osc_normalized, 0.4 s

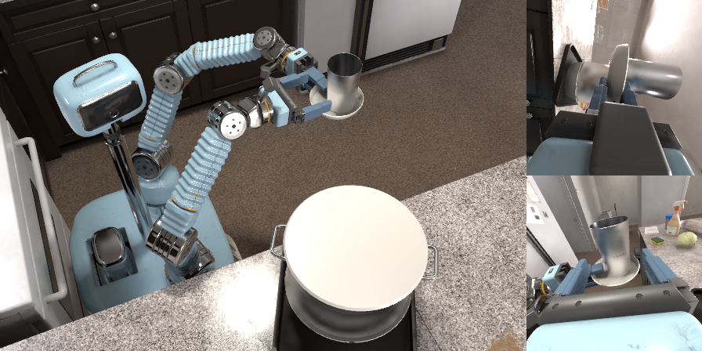R 438 -205 1228, 99 10 -10, 10 -100 0, 94. L 496 -148 1155, 28 -96 -1, 0 0 100, 27. Camera -6 -1071 2223, 20 56 -81, 93 -37 -3

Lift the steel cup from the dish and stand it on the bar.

[0.343, 0.028, -0.039, 0.000, 0.000, 0.000, -1.00, 0.000, 0.000, 0.000, 0.000, 0.000, 0.000, 0.48]
